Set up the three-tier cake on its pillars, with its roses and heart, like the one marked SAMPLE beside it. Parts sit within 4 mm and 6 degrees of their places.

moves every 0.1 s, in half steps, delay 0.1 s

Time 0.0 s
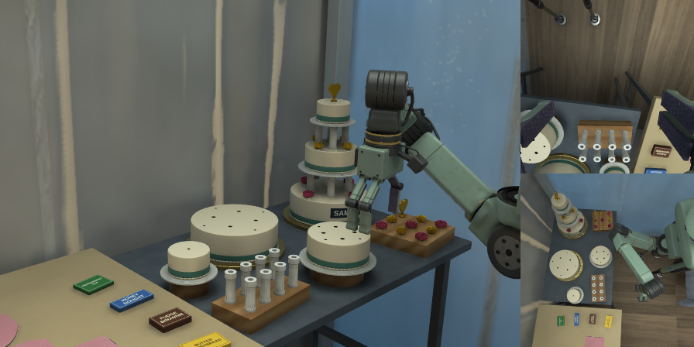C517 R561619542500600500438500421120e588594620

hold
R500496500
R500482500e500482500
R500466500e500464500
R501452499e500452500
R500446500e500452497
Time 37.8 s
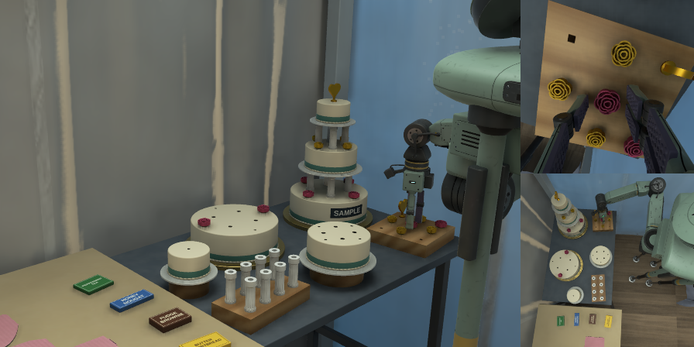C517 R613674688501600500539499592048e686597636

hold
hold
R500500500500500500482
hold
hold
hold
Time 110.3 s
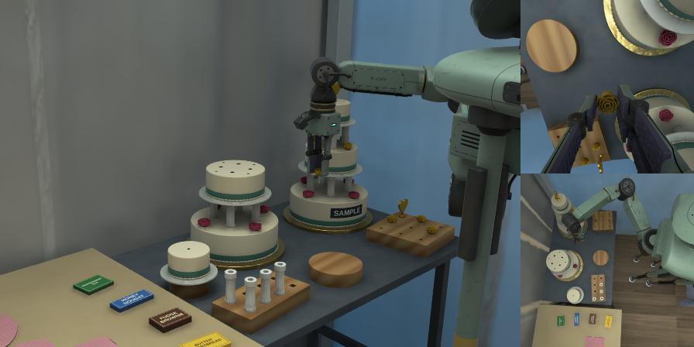C517 R540628666500600500440500580025e627579660

R396460486
R395458485
R393462483
R392468485
R389474485
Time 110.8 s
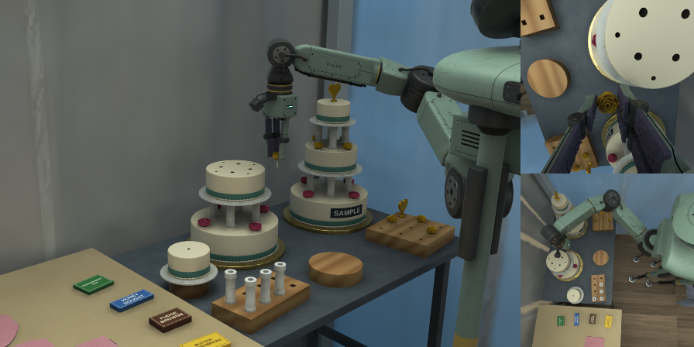C517 R513617661501600500440501580025e597577657

R390478483
R392490485
R399504487
R416516490
R445526493501500501500
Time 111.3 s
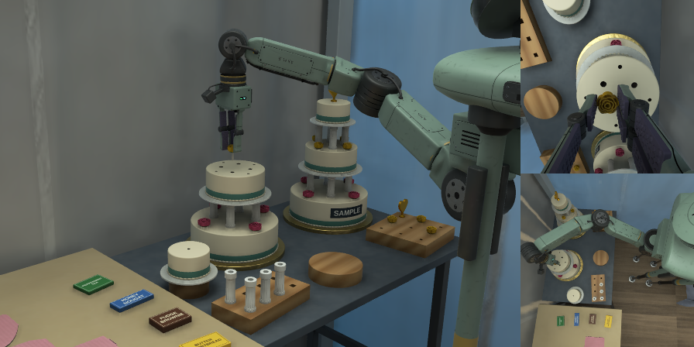C517 R485614657501600499440501580025e569579644

R473524500
R491514502
hold
R501500501
hold
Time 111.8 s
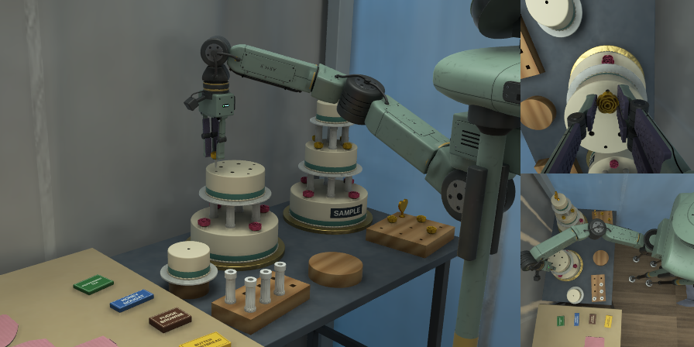C517 R480618656500600500440500580025e566581642

R501504501
R501510501
R501516501
R501520501
R500524500
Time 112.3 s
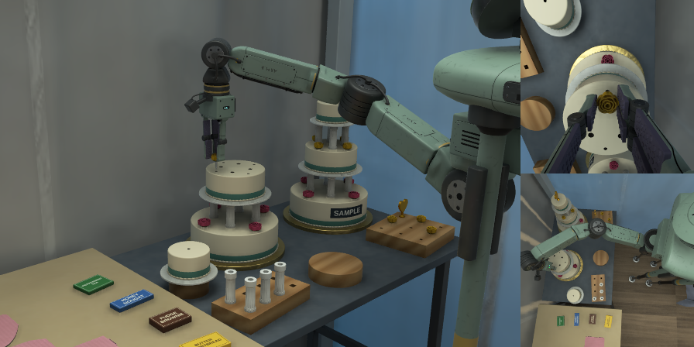C517 R480620656500600500440500580025e567582644

R500524500
R500524500
R500520500
R500514500
hold
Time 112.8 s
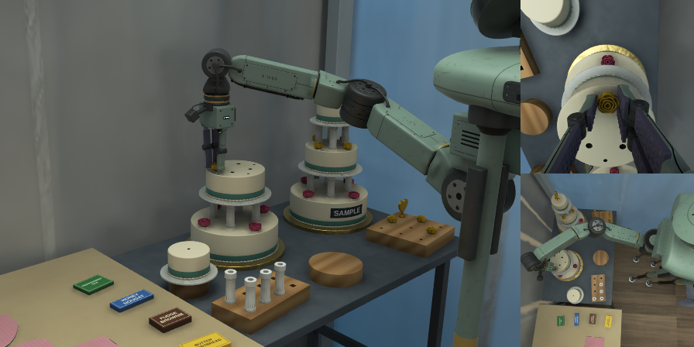C517 R480626656500600500440500580025e568585646

hold
R500502500500500500516
hold
hold
hold
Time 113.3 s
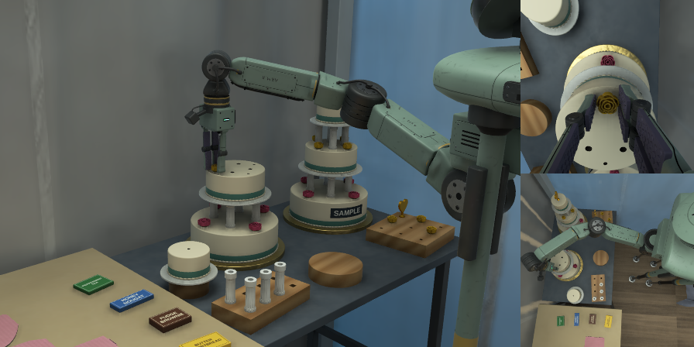C517 R480627656500600500440500580036e568585646

hold
hold
R500496500
R500478500
R501458501
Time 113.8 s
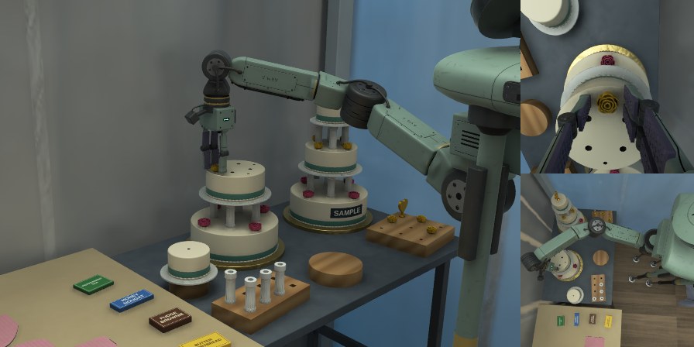C517 R480625656500600500440500580042e567584645

R508448503
R522450507
R554460518
R586476527
R604496535
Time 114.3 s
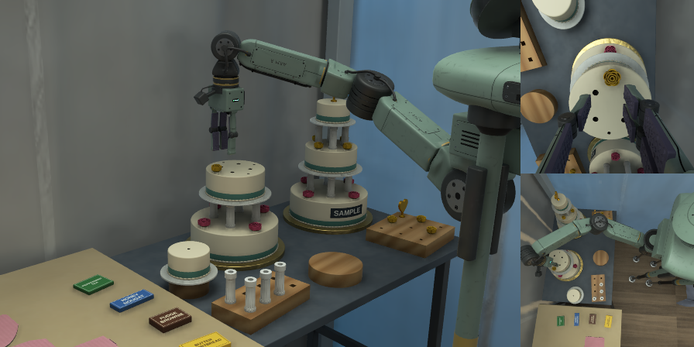C517 R490614660500600500440499580042e577578649

R611508537
R607520535
R607528535
R610534535
R607536535
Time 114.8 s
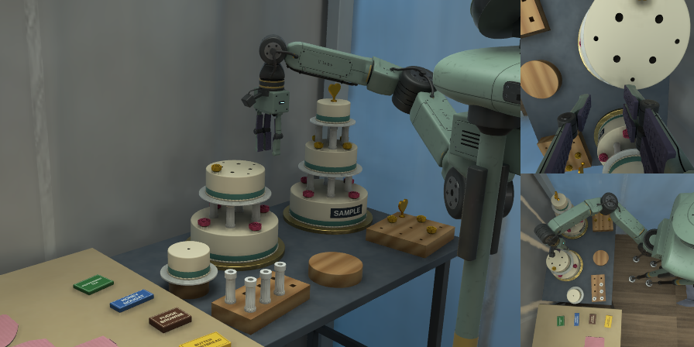C517 R519619669499600501440499580042e607579660

R606540534
R604542535
R606544534
R603544533
R603546533
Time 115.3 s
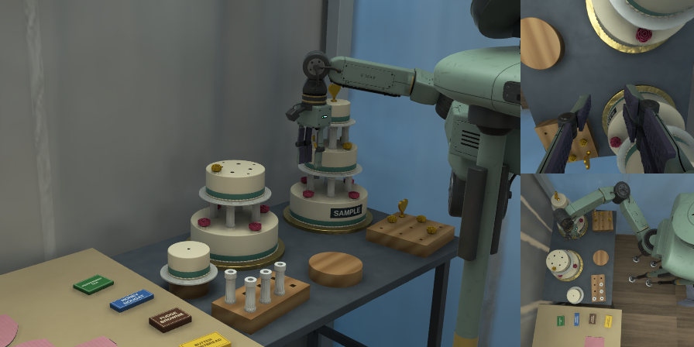C517 R546630679499600500440499580042e634585662

R603546533
R602546532
R604546535
R603546533
R603546533
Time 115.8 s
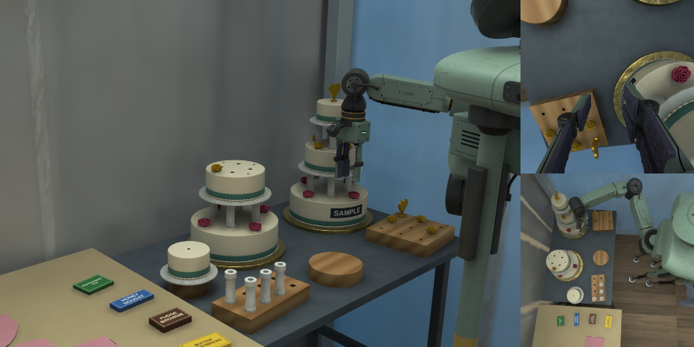C517 R573642688499600500440500580042e658593657

R599546532
R600548533
R596552532
R581554527
R554548518
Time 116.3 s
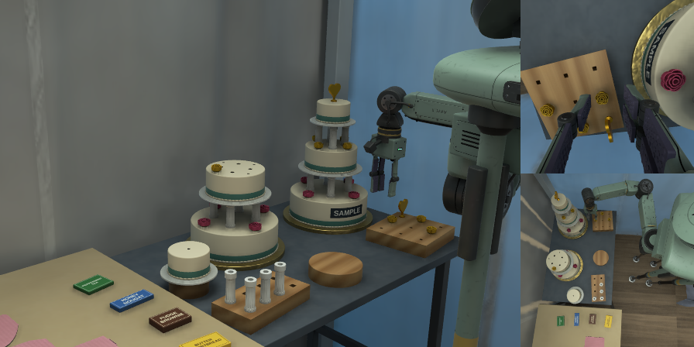C517 R598655696499600500440500580042e674602648

R529542509
R510522502
hold
hold
hold
R497514500
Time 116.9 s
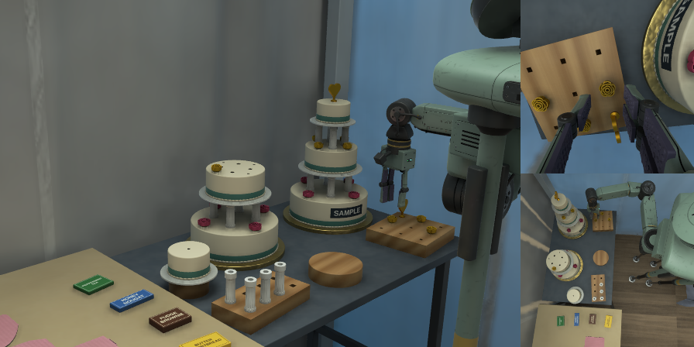C517 R602661697500600500440500580042e677605647

R497532500
R499546499
R500550500
R500544500
R500532500
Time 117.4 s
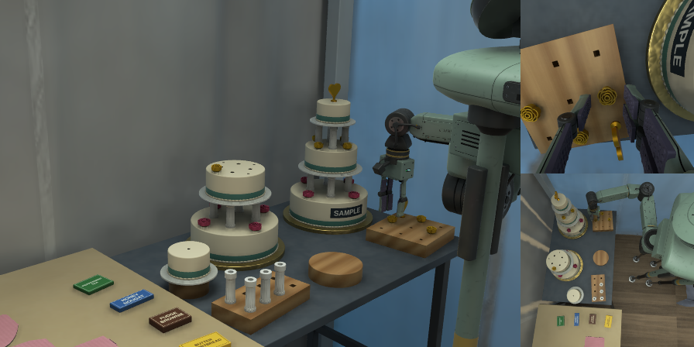C517 R602671697500600500440500580042e677610647

R500518500
hold
hold
hold
R500498500500500500482
hold
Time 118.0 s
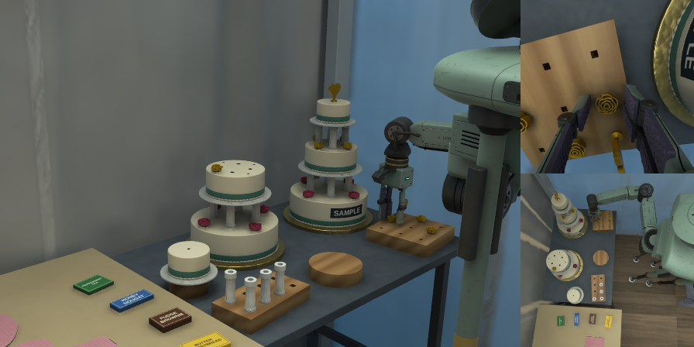C517 R602674697500600500440500580042e677611647

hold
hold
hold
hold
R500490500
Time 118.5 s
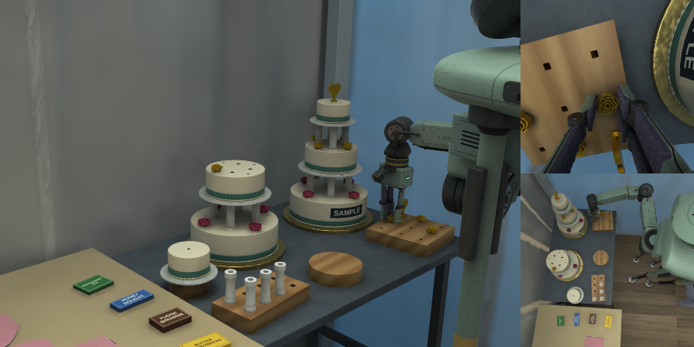C517 R602674697500600500440500580025e677611647

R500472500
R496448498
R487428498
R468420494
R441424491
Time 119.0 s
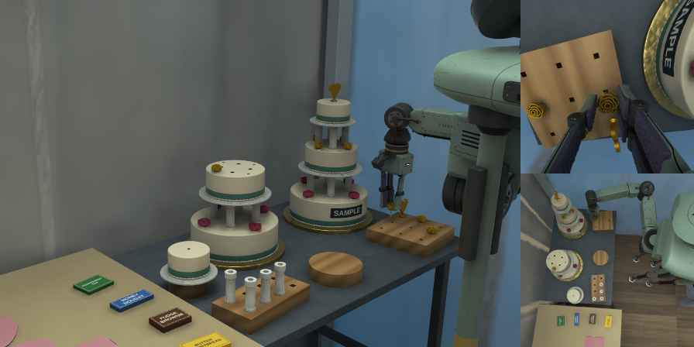C517 R599660697500600500440500580026e675603648

R420432486
R410440484
R406446485
R403450485
R402450484
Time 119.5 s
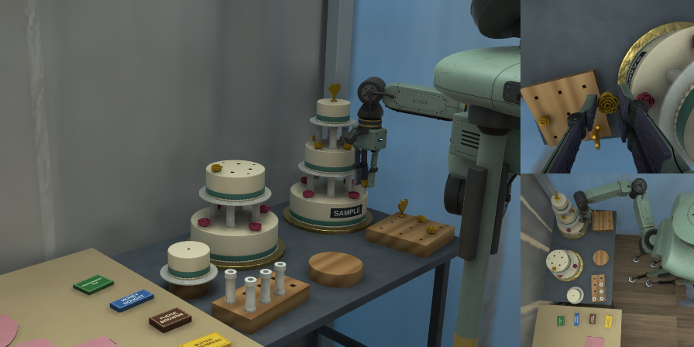C517 R576644693500600500440500580025e658594657

R400452482
R402452484
R402452484
R402454484
R400454482
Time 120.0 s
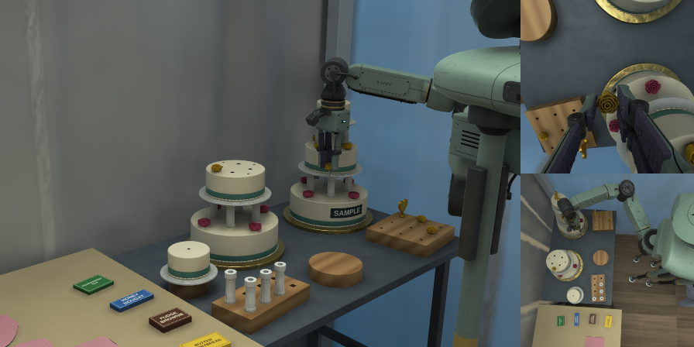C517 R549631688500600500440500580025e634586662

R402456484
R399456484
R399458484
R396460484
R396464484
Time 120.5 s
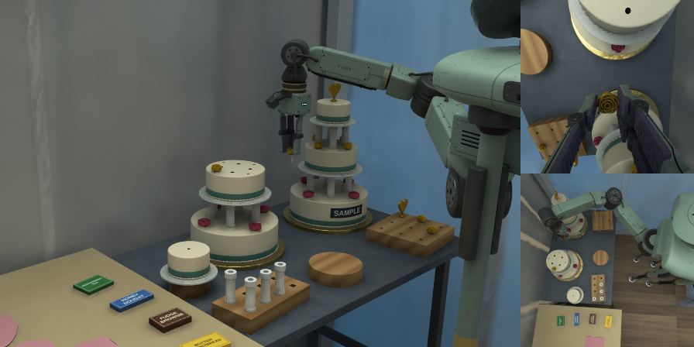C517 R523619683500600499440501580025e607581661

R398470482
R393474481
R392480482
R396492484
R402506487
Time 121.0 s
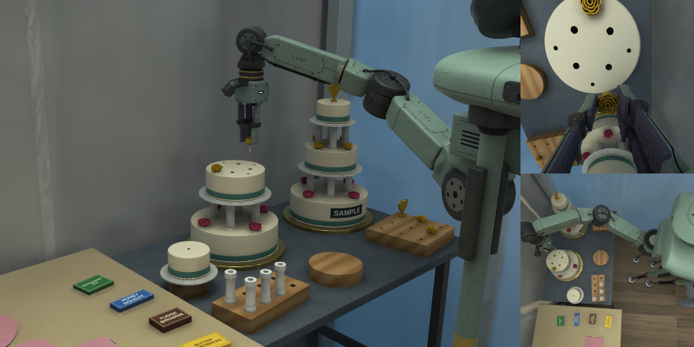C517 R495613678500600499440501580025e576580649

R420518489
R448526493
R477522499
R491512502
hold
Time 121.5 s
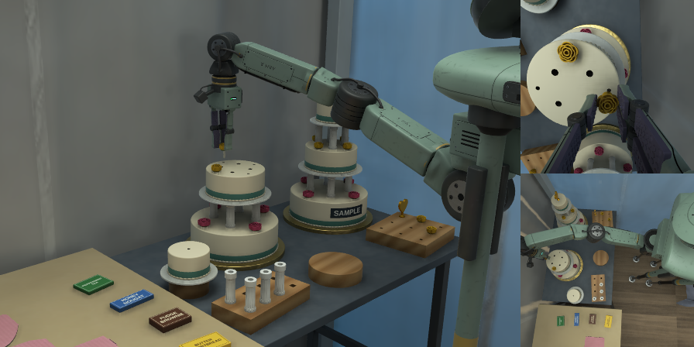C517 R483618676500600500440500580025e561584640

hold
hold
R501506501
R503512503
R503520503
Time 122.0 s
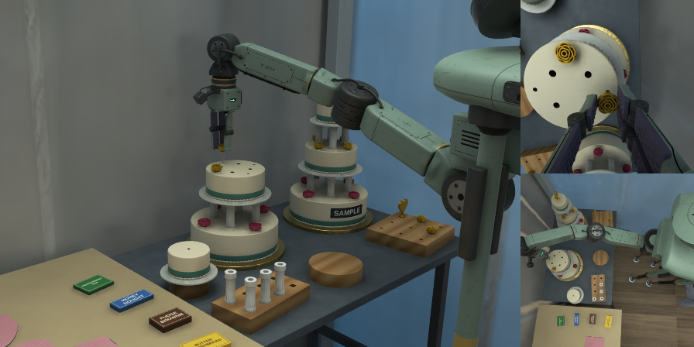C517 R483619676500600500440500580025e562585641

R501522501
R500524500
R500524500
R500524500
R500518500
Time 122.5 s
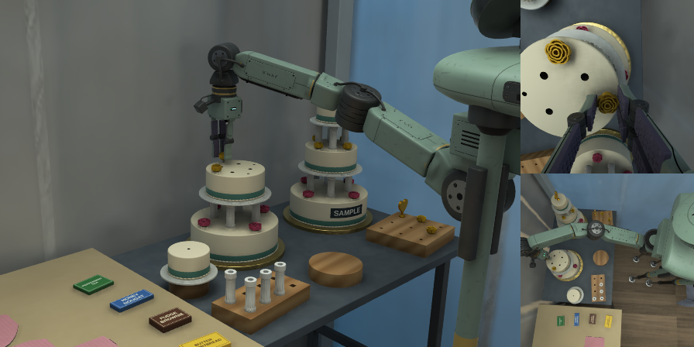C517 R483625676500600500440500580025e565587645

R500510500
hold
hold
R500502500500500500517
hold
hold
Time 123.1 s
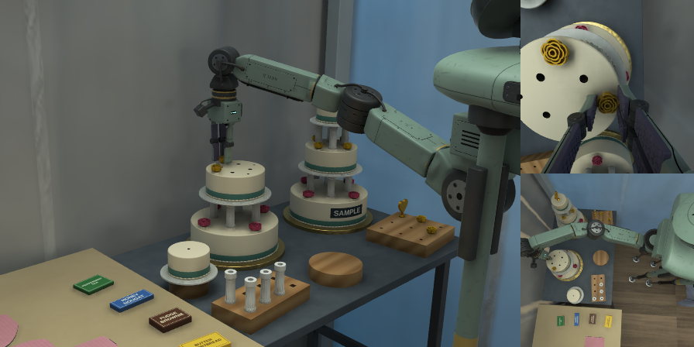C517 R483627676500600500440500580027e565588645

hold
hold
hold
R500488500
R500468500
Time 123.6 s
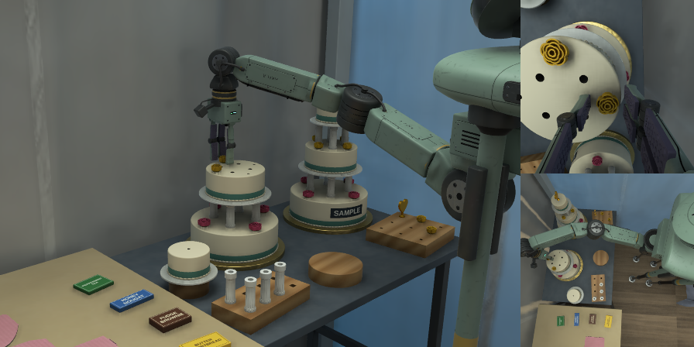C517 R483627676500600500440500580042e565587645

R506450500
R513446499
R538456500
R574472501
R600492504
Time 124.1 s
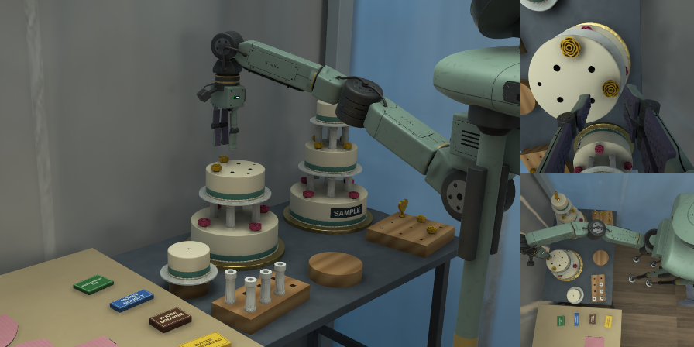C517 R489615676500600500440500580043e573581648

R615508501
R618522499
R612532498
R610540500
R613546500
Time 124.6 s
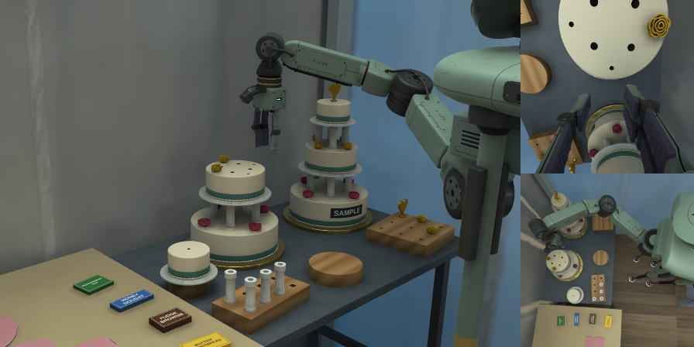C517 R517619677499600501440499580043e607581661

R610548500
R608552500
R605556499499500499500
R606558501
R603558501
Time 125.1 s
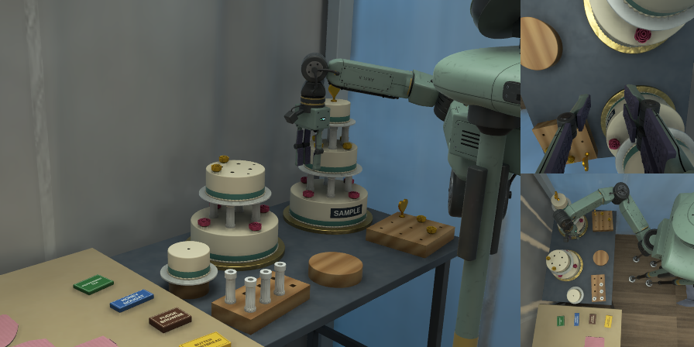C517 R546632677500600501440499580043e637587662

R600558501
R599558499
R603558498
R605554499
R606552501
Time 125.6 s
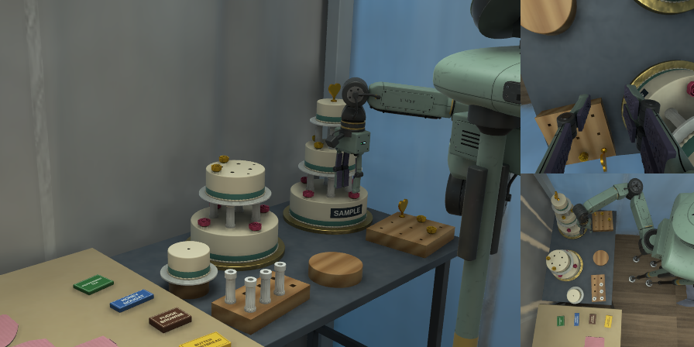C517 R572648678500600501440499580043e663596655

R606548501
R608542500
R610536500
R610526500
R612518501
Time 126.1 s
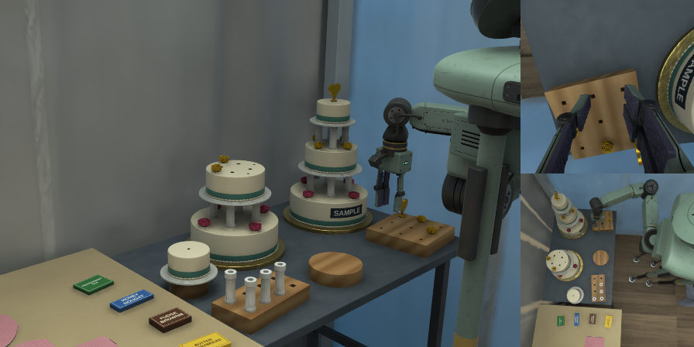C517 R601659678499600500440499580043e685604638

R609510501
R594506499
R567502499
R538500500
R515500502
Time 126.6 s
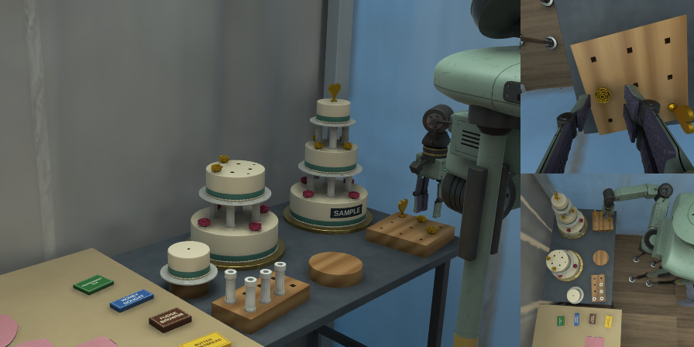C517 R624661678499600500440499580043e697606623

hold
hold
hold
R499516499
R500532497
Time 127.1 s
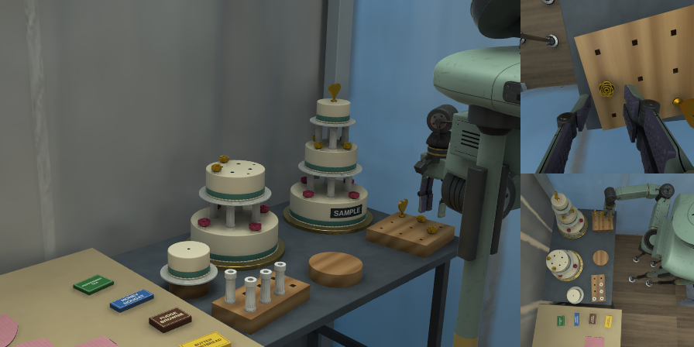C517 R625662679500600500440500580042e697606624

R500546497
R500550500
R500544500
R500532500
R500516500
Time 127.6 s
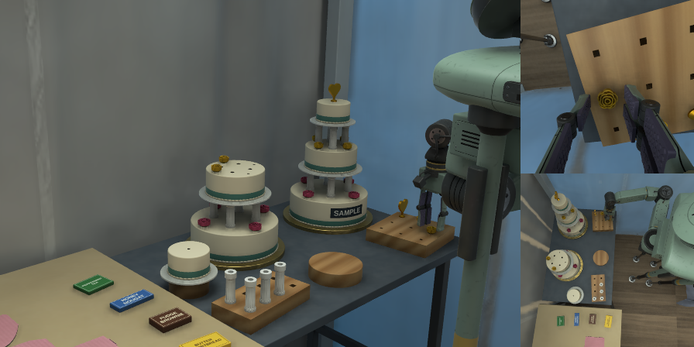C517 R625672678500600500440500580043e697612624

R500506500
hold
hold
R500500500499500499482
hold
